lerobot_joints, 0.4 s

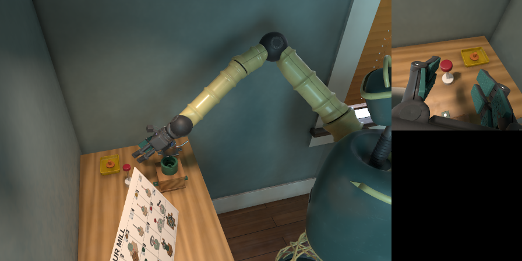R joints 129 14 45 98 66 30 98, 897 85 178, 71 29 -64, 23 -96 -18, 68. Torso joints 546. Base. Camera 294 883 1099, 31 -71 -64, -92 -40 0
{"j1.pos": 129.2, "j2.pos": 14.0, "j3.pos": 45.4, "j4.pos": 98.4, "j5.pos": 66.2, "j6.pos": 29.8, "j7.pos": 97.7, "grip.pos": 61, "t1.pos": 545.8, "forward.pos": 0.0, "left.pos": 0.0, "turn_left.pos": 0.0}

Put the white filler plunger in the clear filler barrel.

{"j1.pos": 124.6, "j2.pos": 13.1, "j3.pos": 48.0, "j4.pos": 98.7, "j5.pos": 44.8, "j6.pos": 33.6, "j7.pos": 101.6, "grip.pos": 61, "t1.pos": 547.2, "forward.pos": -0.1, "left.pos": 0.0, "turn_left.pos": 0.0}
